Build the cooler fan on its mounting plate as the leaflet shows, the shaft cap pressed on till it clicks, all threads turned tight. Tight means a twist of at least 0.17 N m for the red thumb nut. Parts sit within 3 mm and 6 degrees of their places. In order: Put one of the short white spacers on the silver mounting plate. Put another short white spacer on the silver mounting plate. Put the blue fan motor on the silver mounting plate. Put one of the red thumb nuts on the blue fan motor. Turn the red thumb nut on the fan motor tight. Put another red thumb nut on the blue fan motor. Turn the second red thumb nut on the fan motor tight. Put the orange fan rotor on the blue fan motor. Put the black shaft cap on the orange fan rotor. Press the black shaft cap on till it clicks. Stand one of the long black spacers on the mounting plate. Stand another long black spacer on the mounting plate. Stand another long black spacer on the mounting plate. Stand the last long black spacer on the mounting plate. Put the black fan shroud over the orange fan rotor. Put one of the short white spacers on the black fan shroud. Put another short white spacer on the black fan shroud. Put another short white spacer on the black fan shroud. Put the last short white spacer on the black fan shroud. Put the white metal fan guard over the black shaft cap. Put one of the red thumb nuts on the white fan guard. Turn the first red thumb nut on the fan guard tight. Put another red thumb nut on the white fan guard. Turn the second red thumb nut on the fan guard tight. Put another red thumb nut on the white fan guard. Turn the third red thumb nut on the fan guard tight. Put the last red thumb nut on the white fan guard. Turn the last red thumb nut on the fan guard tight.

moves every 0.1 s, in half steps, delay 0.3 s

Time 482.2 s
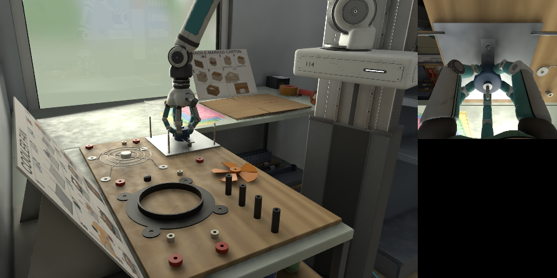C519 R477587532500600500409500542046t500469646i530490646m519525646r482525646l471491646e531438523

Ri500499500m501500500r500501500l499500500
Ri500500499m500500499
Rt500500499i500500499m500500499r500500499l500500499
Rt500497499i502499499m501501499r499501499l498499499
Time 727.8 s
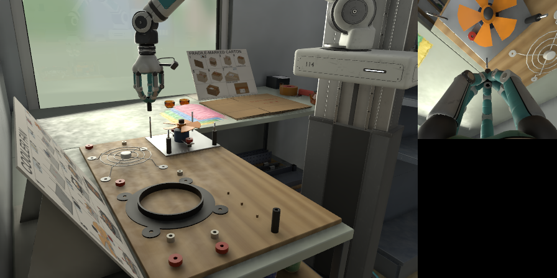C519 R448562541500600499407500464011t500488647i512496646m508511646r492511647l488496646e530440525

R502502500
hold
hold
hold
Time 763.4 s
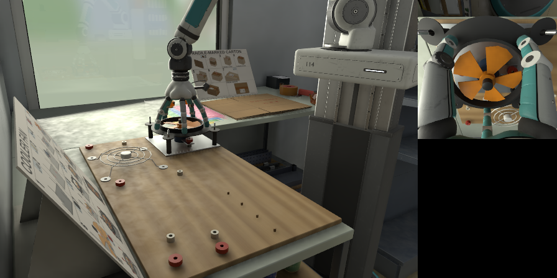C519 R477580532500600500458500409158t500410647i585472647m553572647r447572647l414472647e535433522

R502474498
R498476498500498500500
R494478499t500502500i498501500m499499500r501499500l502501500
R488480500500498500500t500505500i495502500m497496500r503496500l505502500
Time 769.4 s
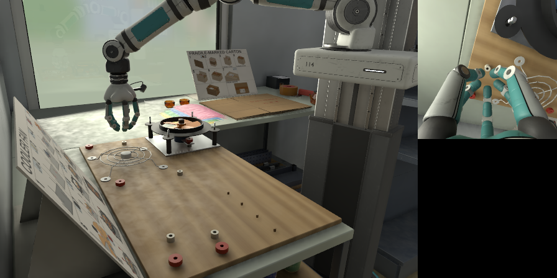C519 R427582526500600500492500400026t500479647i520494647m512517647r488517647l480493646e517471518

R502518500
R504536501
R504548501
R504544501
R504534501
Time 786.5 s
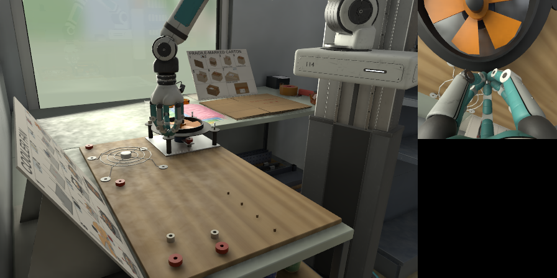C519 R469579503500600500523500403011t500488647i512496646m508511647r492511647l488496647e532436506

Rr499501500
Rm500501499
Rt500499500i501500500m501501500r499501500l499500500
Rt500497500i503499500m502502500r498503500l497499500
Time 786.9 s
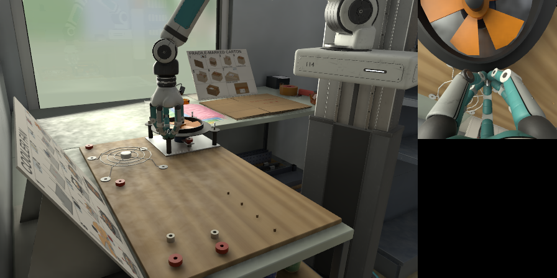C519 R469579503500600500523500403013t500486647i514495647m509513647r492512648l487495647e531436506

Rt500492499i507497499m504505499r495506499l493498499
Ri506498500m503504500r495507500
Rt500496500i504499501m502502500r497504500l496499500
Rr499501500
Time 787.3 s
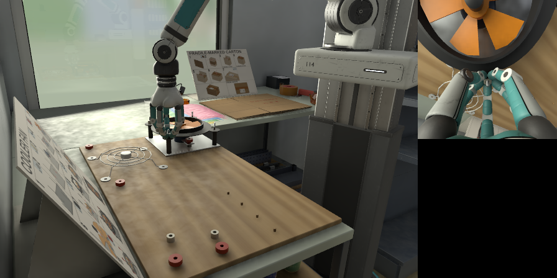C519 R469580503500600500523500403017t500484647i515495646m510514647r491513647l485495647e531436506

Rt500501500r501499500
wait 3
R502486500
R502472498
R506454487500498500500
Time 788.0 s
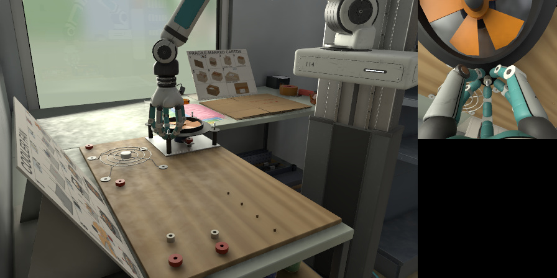C519 R469580503500600500523500403026t500479646i520493647m513517647r488517647l480493647e531436506

R513444470
R522454439500498500500
R530476412
R535496398500498500500
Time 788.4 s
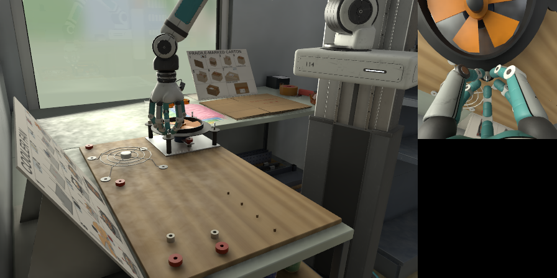C519 R469573501500600500524500403026t500479646i520493647m513517647r488517647l480493647e536431505

R535504398
R537508398500498500500
R536510398
R535510398498496500500
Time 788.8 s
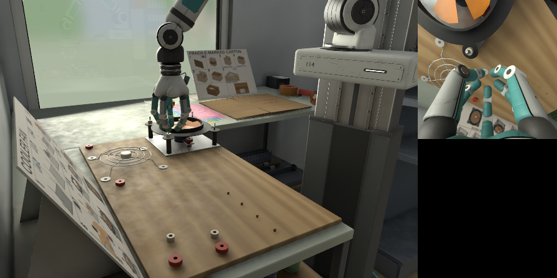C519 R475569485500600500524500403026t500479646i520493647m513517647r488517647l480493647e539428498

R533510398
R533510398
R535510398500498500500
R534510400
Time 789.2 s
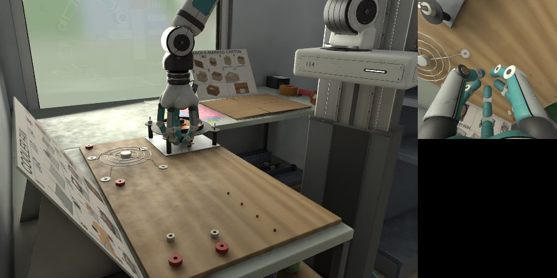C519 R483571461500600500527500404026t500479646i520493647m513517647r488517647l480493647e542429483

R534510400498498500500
R534510400498498500500
R535508398498496500500
R535510398
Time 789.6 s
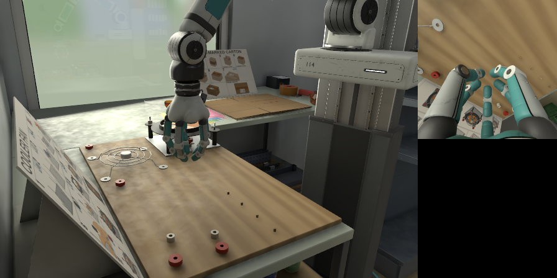C519 R490574439500600501528501404026t500479646i520493647m513517647r488517647l480493647e545433472

R534510400498498500500
R532510400
R532512404498498500500
R527514419
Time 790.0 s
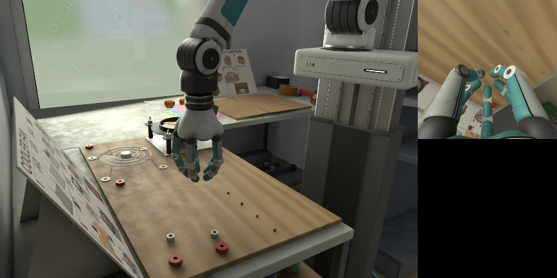C519 R498576416500600501530501404026t500479646i520493647m513517647r488517647l480493647e549438460

R520516440500498500500
R511518469
R503516492
R500508502
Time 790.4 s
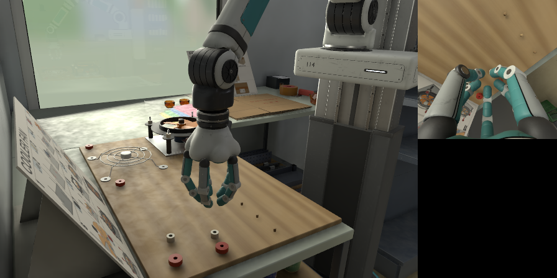C519 R503579399500600500531500405026t500479646i520493647m513517647r488517647l480493647e552444453

R499504504
hold
hold
hold
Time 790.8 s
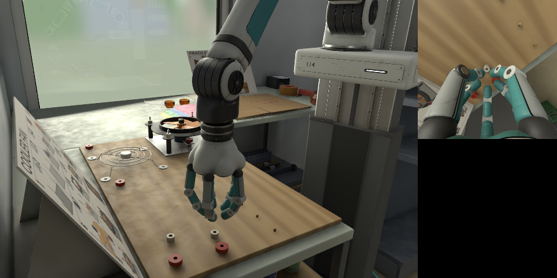C519 R505583394500600501531501405026t500479646i520493647m513517647r488517647l480493647e552448450

hold
hold
R499496504
hold
R499498504
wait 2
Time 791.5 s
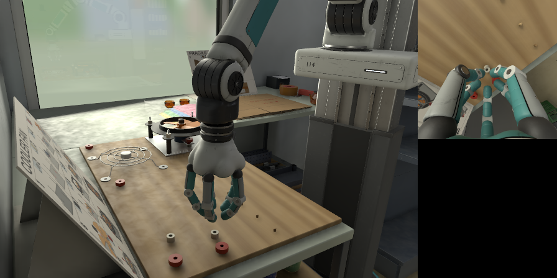C519 R505583395500600501531500405026t500479646i520493647m513517647r488517647l480493647e552448450

R500506502
R500518502
R499534504
R499542504
R499540504
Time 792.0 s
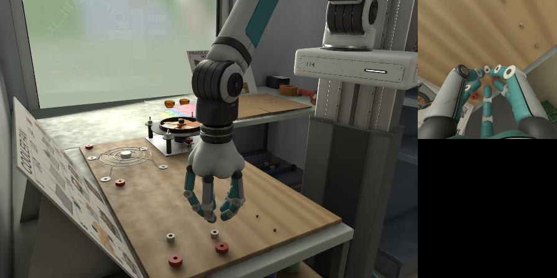C519 R505585395500600501531501405026t500479646i520493647m513517647r488517647l480493647e551449449

R500530502498500502500
R502520502
R502514502
R500508502
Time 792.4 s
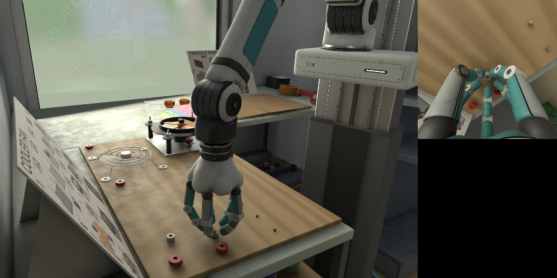C519 R504593395500600500531500405026t500479646i520493647m513517647r488517647l480493647e550455447

hold
hold
Rt500503500i496501500m498497500r502497500l503501500
Rt500505500i494502500m497496500r503496500l505502500
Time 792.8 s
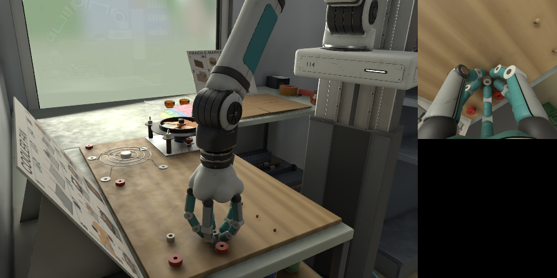C519 R505595395500600500531500405026t500479646i521493647m513517647r488517647l480493647e549457447

Rm497496500r503495500
Rt500505500i493502499m496496500r503495500l505502500
Rt500505500i493502499m496496500r503495500l505502500
Rt500505500m496496500r503495500l505502500
Rt500499500m499499499r501499499l501500499
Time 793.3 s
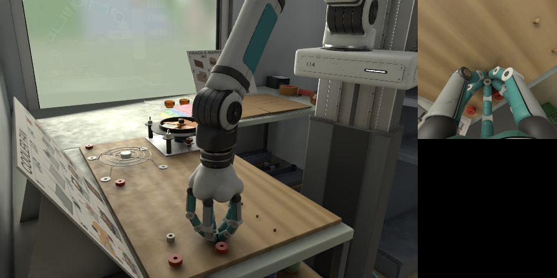C519 R505595395500600500531500405017t500484646i517495648m510513647r490513647l484495647e549457447

Rt500503497i494502496m496495496r504495496l506502496
Rt500507495i490503493m493491493r506491493l510503493
Rt500510495i487504492m492489492r508489492l513505492
Rt500509496
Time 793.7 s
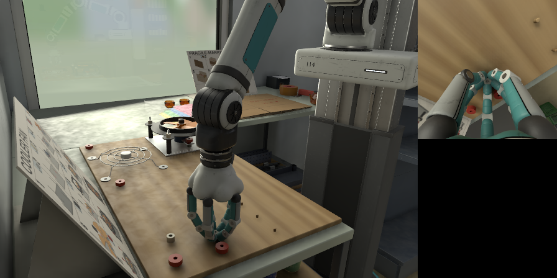C519 R505595395500600500531500405012t500486647i513496648m509512647r492511647l486495647e549457447

Rt500508496m492490493
Rl512504493
hold
hold
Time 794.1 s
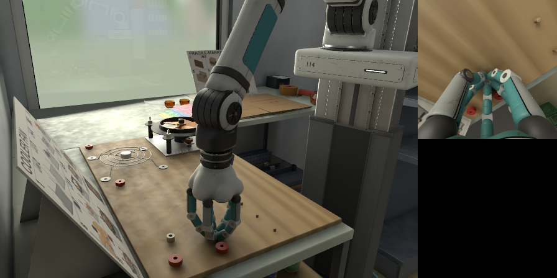C519 R505595395500600500531500405010t500487646i513496646m508511646r492510646l487496646e549457447

R500490512500502500500
R502482525500504500500
R501478555500510500500
R501480583500514500500
R502478602500518500500
R503476608500520500500
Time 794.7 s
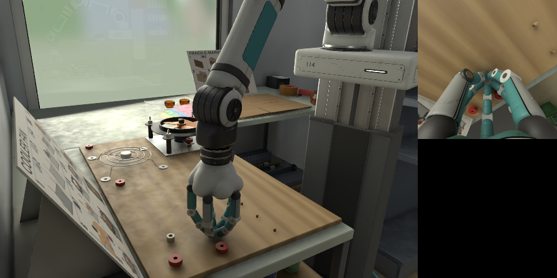C519 R505594397500600500530500405010t500487646i513496646m508511646r492510646l487496646e549454448

R502476612500520498500
R502476612500520498500
R502476612500520500500
R503476610502520500500
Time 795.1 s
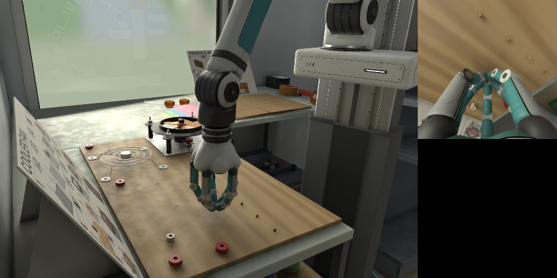C519 R505589419499600500516500401010t500487646i513496646m508511646r492510646l487496646e547440460

R503478610502522500500
R503478610500522500500
R502476612500520500500i488502493m491491493l512505493
R502476612502520500500
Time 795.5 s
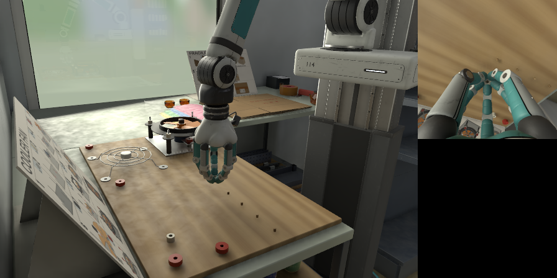C519 R505584443500600500501500400010t500487646i513496646m508511646r492510646l487496646e546431473

R503478610502520498500
R503478610502520500500
R503476610500520500500
R503476610500520500500
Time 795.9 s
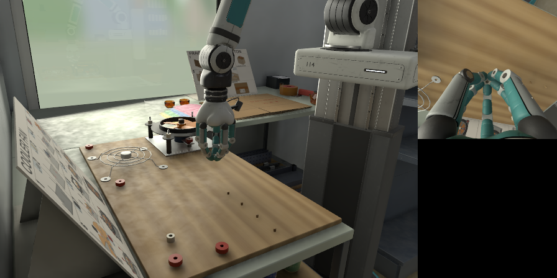C519 R505579466500600500485500401010t500487646i513496646m508511646r492510646l487496646e546424486

R503476610502520500500
R505478610502520500500
R505478610502520498500
R503478608502520498500
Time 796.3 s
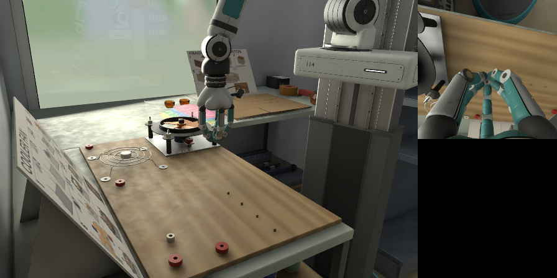C519 R505575490500600499471499404010t500487646i513496646m508511646r492510646l487496646e548419500

R502480602502520500500
R502486587502516500500
R503498559500512500500
R501510531
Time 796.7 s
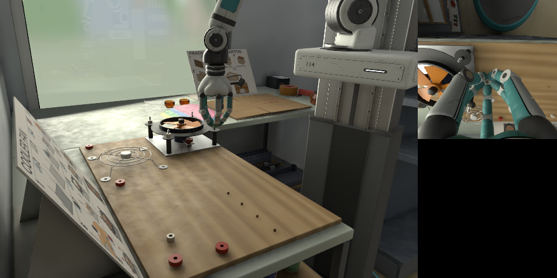C519 R506570513500600500457500410010t500487646i513496646m508511646r492510646l487496646e552416513

R500514512502502500500
R500512502
R500508500
hold
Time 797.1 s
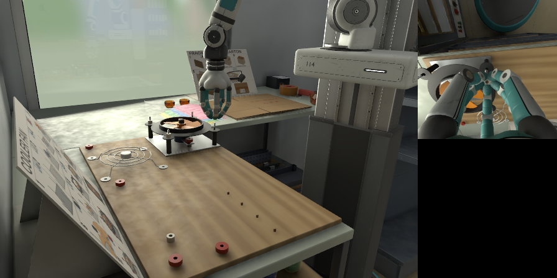C519 R506570524500600499450499413010t500487646i513496646m508511646r492510646l487496646e551417517

hold
hold
hold
R502498498
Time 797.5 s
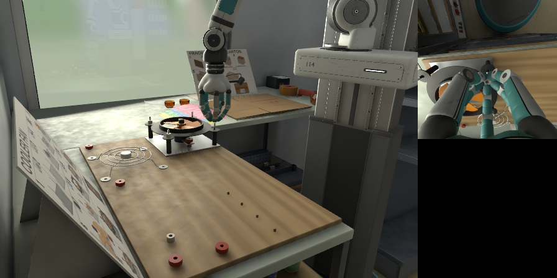C519 R506572524500600500450500413010t500487646i513496646m508511646r492510646l487496646e550418518

R505500497
hold
Rt500509495m492490493r507490493
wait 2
R502502500
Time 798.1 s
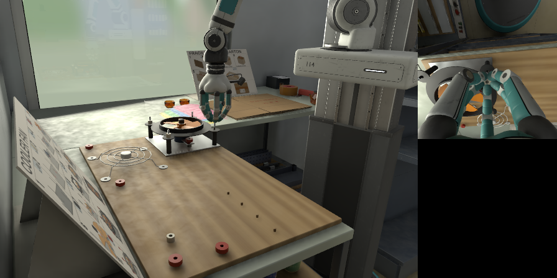C519 R506572524500600500450500413010t500487646i513496646m508511646r492510646l487496646e550418517

R502508500
R502510500
R500510500
hold
R502500498
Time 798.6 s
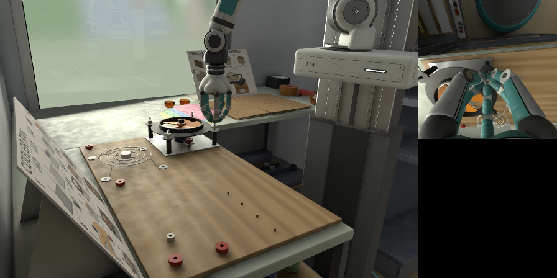C519 R506574524500600500450500413010t500487646i513496646m508511646r492510646l487496646e548419518

R502498498
hold
hold
R502506500
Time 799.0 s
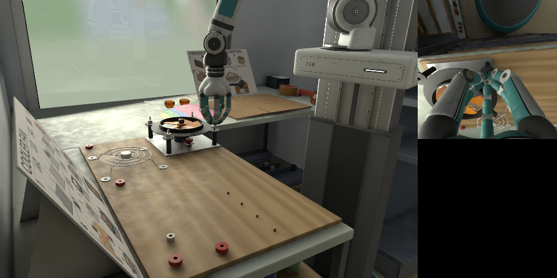C519 R506575524500600500450500413010t500487646i512496646m508511646r492510646l487496646e548419518

R502512500
R502518498
R502520498
R502516498
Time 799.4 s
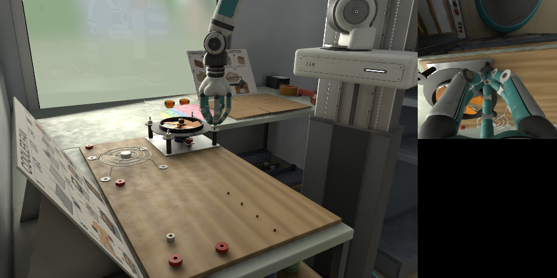C519 R506576524500600500450500413010t500487646i512496646m508511646r492510646l487496646e547420518

R502510498t500507496i491502495m494493495r506493495l509504495
Rt500502499i497501499m498498499r502497499l503501499
Rt500499500i501500500m500501500r500501500l499500500
hold
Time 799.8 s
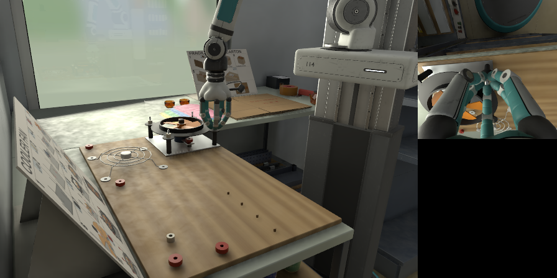C519 R506579524500600500450500413010t500487646i512496646m508511646r492510646l487496646e545422518

Ri501500499m501501499r500501499
Rt500499499r500501499l499500499
Rt500497500i503499500m502502500r498502500l497499500
Rt500494500i505498500m503505500r496505500l494498499
